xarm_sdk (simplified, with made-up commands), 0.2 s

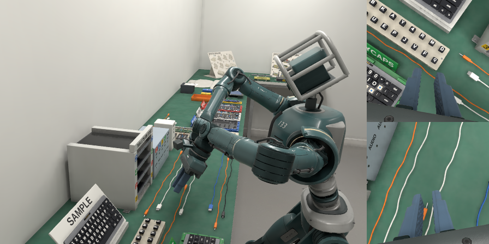R 463 -47 939, 25 -44 -87, -86 -51 1, 15. L 445 297 997, 46 19 -87, 39 -92 0, 20. Base. Camera 239 1263 1544, 19 -93 -31, -98 -21 4
right.set_servo_cartesian([463.0, -47.2, 938.9, 179.3, -30.1, -59.0])
right.set_gripper_position(113)
left.set_servo_cartesian([444.9, 297.0, 996.5, -180.0, -29.7, 22.7])
left.set_gripper_position(156)
base.move(0.0, 0.0, 0.0)

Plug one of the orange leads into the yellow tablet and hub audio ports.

right.set_servo_cartesian([469.3, -28.6, 922.9, 179.8, -30.3, -68.3])
left.set_servo_cartesian([451.5, 317.7, 989.5, -179.5, -29.9, 26.5])
base.move(-0.1, 0.0, 0.0)
